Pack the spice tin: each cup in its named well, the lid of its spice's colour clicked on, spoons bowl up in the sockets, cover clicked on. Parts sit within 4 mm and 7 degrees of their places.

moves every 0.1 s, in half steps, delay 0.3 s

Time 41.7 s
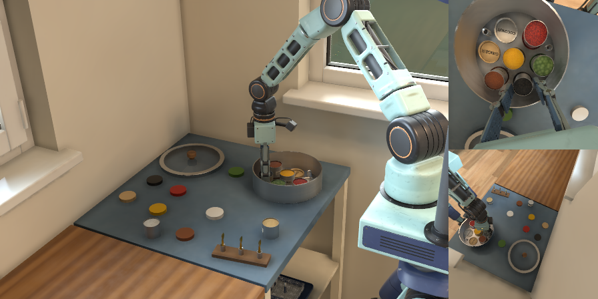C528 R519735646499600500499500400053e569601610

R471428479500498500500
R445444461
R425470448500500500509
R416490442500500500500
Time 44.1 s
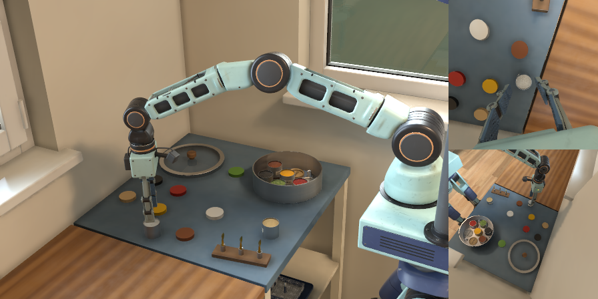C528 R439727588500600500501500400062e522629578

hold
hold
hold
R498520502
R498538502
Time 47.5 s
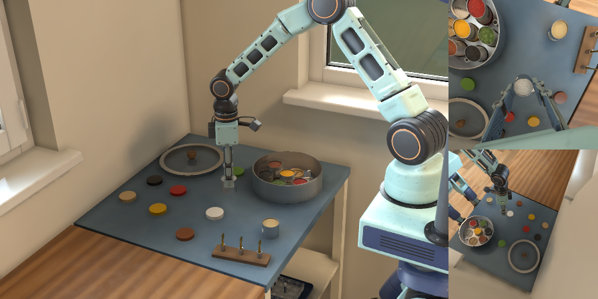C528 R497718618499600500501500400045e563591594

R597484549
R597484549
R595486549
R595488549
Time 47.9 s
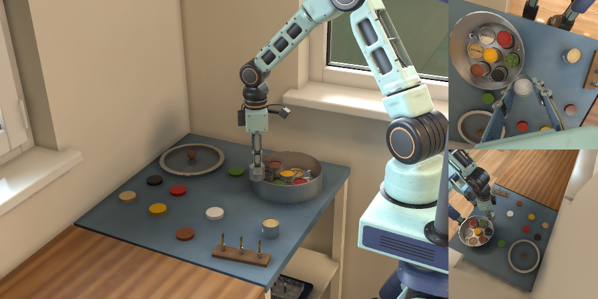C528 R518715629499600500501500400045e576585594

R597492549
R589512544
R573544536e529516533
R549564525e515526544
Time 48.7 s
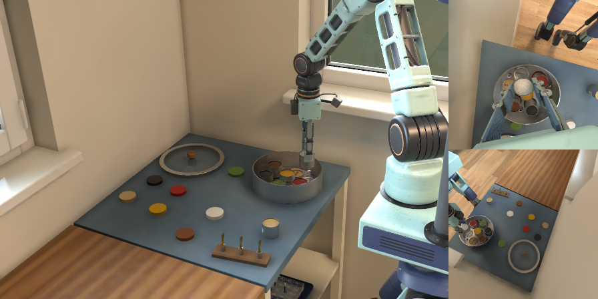C528 R553722647500600500501500400045e590587603

hold
hold
hold
hold
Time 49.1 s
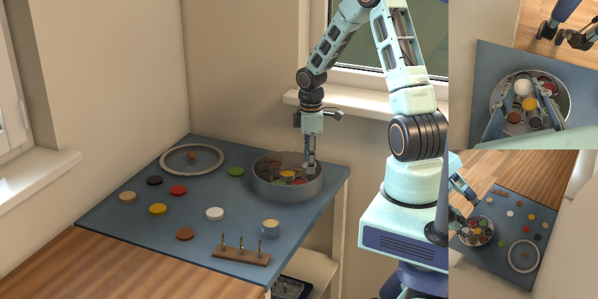C528 R553729647499600501501501400045e588590606

hold
R500512500
R498522500
R498524500
R500518500
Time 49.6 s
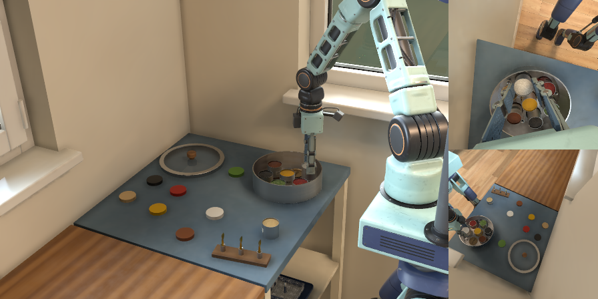C528 R553730647500600501501501400045e588590606

R500512500
R500508500
R500504500
hold
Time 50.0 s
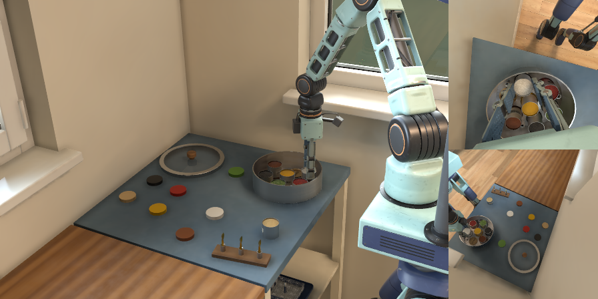C528 R553734647500600501501501400045e587592609

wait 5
R502502500500500500510
R502502500500500500508
hold
hold
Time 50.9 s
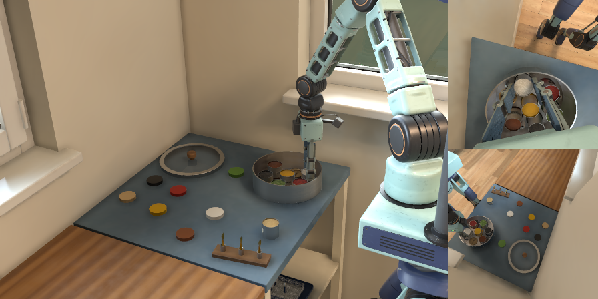C528 R553735647499600501501501400045e587593609

R500490500
R500474500
R494458490500506500500
R485448472500518500500
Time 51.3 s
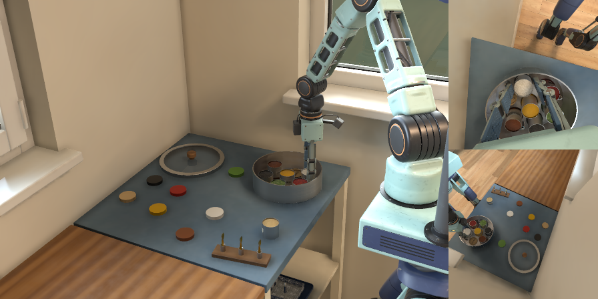C528 R553735647500600501501501400053e587592609

R473454451500528500500
R464472433498534500500
R460490423498534500509
R456498419500536500500
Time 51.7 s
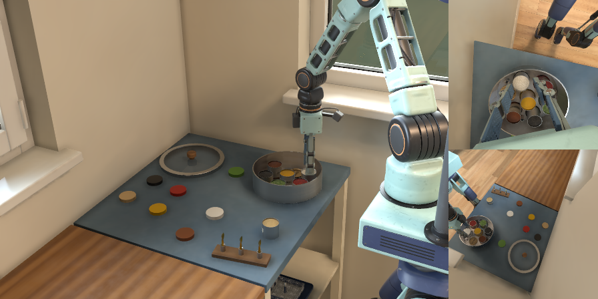C528 R551725643499600501492501400053e587586600

R458500419500536500500
R458502419498536500500
R458502421498536500500
R456502419498536500500
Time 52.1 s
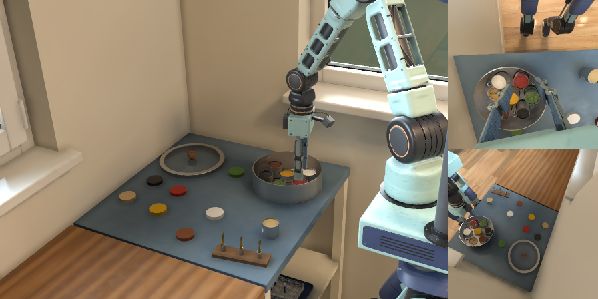C528 R541723624499600501463501407062e580581589

R456500421498536500500
R458500421498536500500
R456502419500536500500
R458504421500536500500
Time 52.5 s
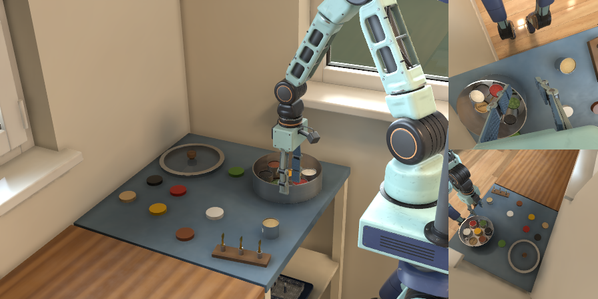C528 R533724608500600501442500419062e573580581

R464506429498532500500
R470510441498526502500
R477514459498520502500
R489516478
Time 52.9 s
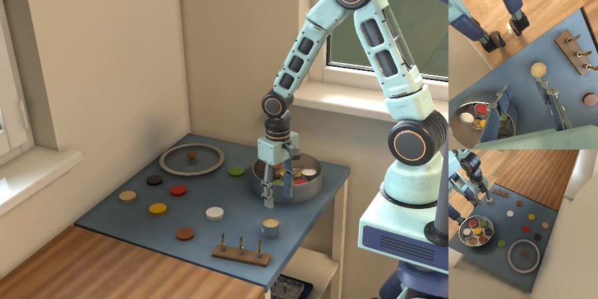C528 R524724591500600501422500437062e566580572

R496512492500504500500
R500506500
R500502500
hold
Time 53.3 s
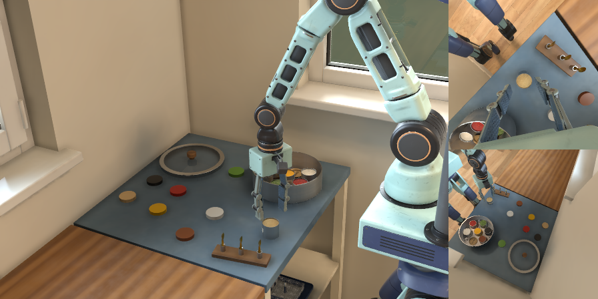C528 R520727583499600500415499447062e562581569

hold
hold
R498518500
R498536500
R498538498
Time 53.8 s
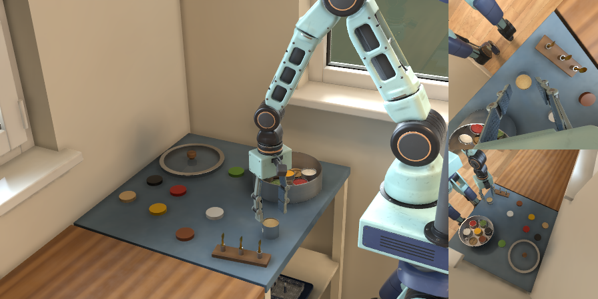C528 R520727583499600500415500448062e562581569

R498528498
R500518500
R500508502
hold
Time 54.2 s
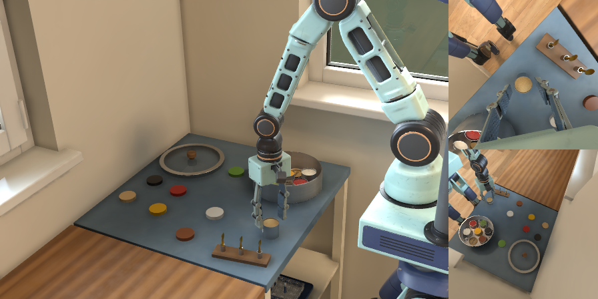C528 R520734583500600500415500447062e556585572

hold
R500500500500500500478
hold
hold
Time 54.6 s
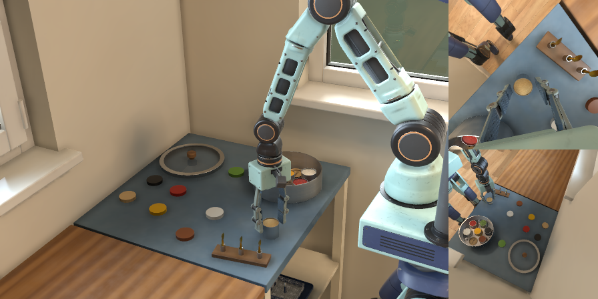C528 R520736583499600500415500447062e555586572

hold
hold
hold
R500482500500504500494
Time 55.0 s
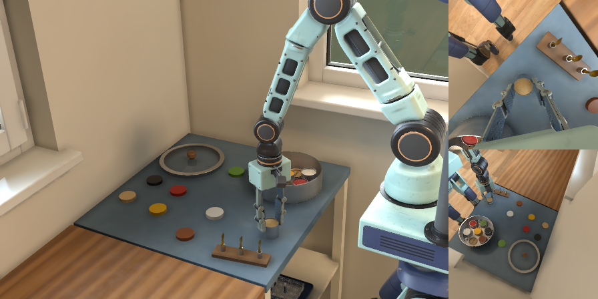C528 R520736583500600500415500447044e555586572

R502448502500510500500
R506422514500518500500
R511410534500526500500
R518426561498532498500
R528452585498534498500
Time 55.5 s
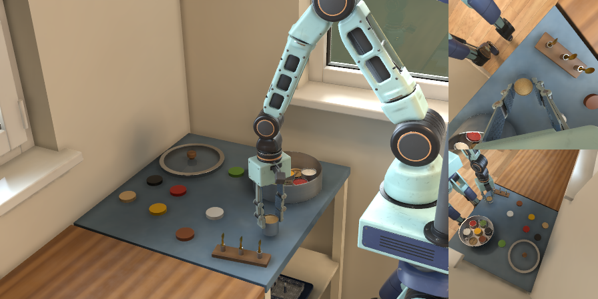C528 R520728584499600500412499452044e563580569

R531480601500534500500
R533498605502534500500
R535506607502534498500
R535508607502534500500e497516548
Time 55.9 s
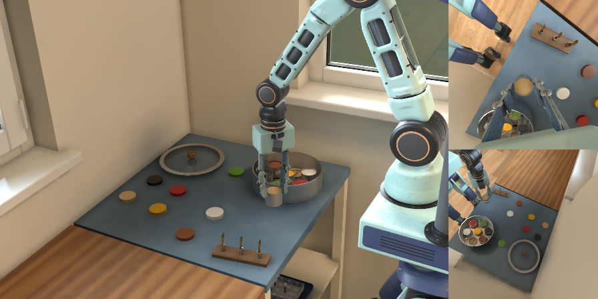C528 R524714598499600499403499474044e572577570

R533506605502534500500e499518550
R535506607502534500500
R535506607502534500500
R535506607502534500500
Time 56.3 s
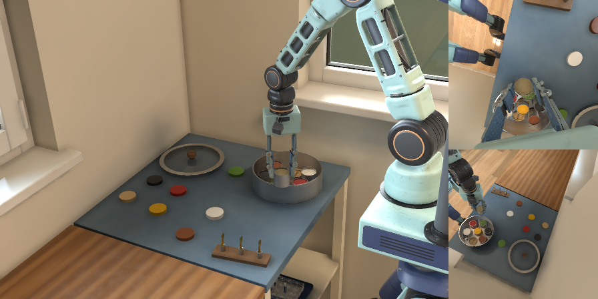C528 R532715621499600500400499500044e572580581

R533512601502534500500
R533522599502534500500
R528534585502532500500
R520548557502526500500
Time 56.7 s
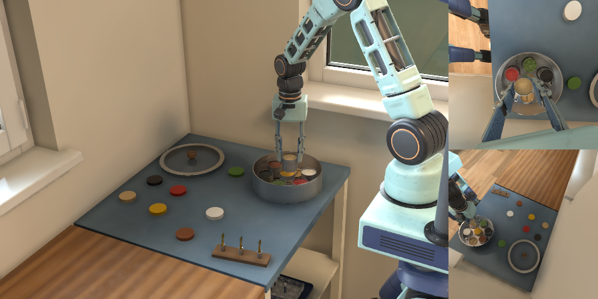C528 R539717645499600500403500525044e570586592

R507546526502516500500
R502536510502510500500
R500520502
hold
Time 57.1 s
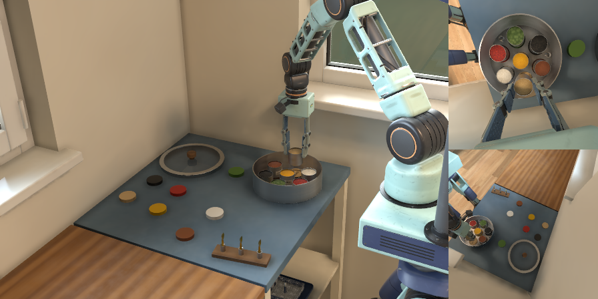C528 R544725660500600500411500545044e567595602

hold
hold
hold
R500500500
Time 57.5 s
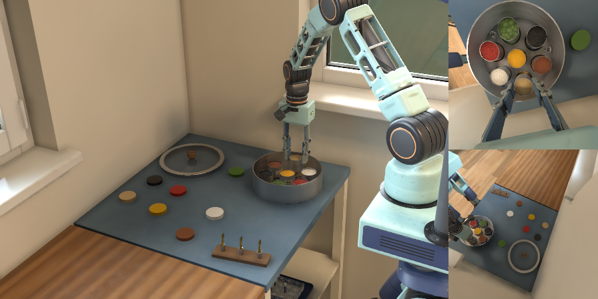C528 R544729661499600501412499548044e566596603

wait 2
R498512500
R498524502
R498524502
R500516500
R500512500
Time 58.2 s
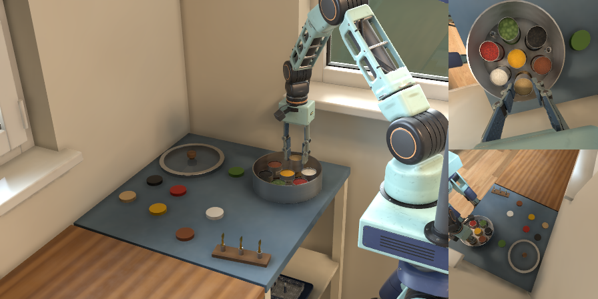C528 R544731661499600501412499548044e566598605

R500510500
hold
hold
R500502500500500500510
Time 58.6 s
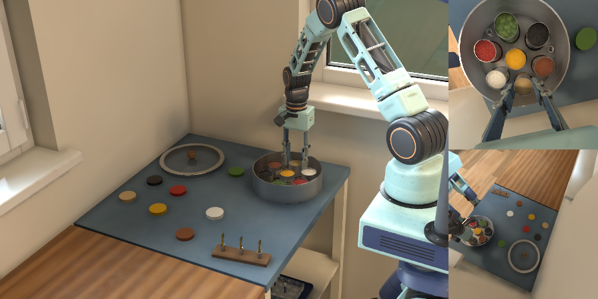C528 R544735661499600501412499548044e565599606

R500502500500500500509
hold
hold
R500492500
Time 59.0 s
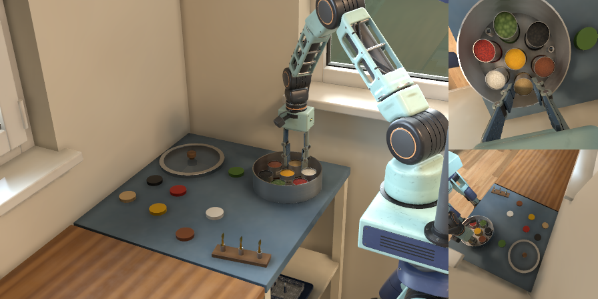C528 R544735661500600500412499548052e565599606

R500476500
R488460496500494500500
R466450485502484500500
R439454476502476498500
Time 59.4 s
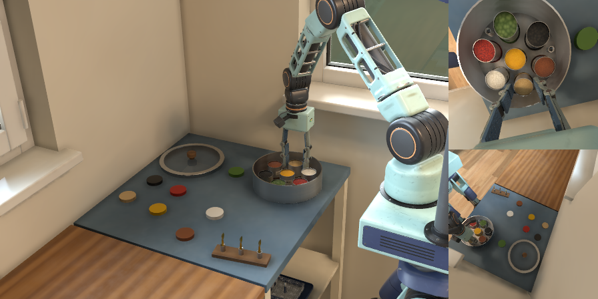C528 R544734661499600501412499548053e565598605

R419474468502472498500
R409492464500470498514
R403500459500470500500
R403502459502470500500
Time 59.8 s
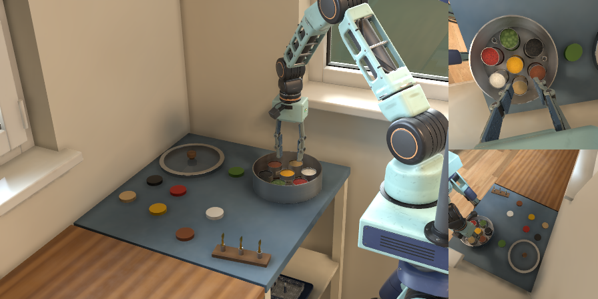C528 R535724657500600502407499536053e563594598

R405502461502470500500
R401502459502468500500
R403502459502468500500
R403502461502468500500
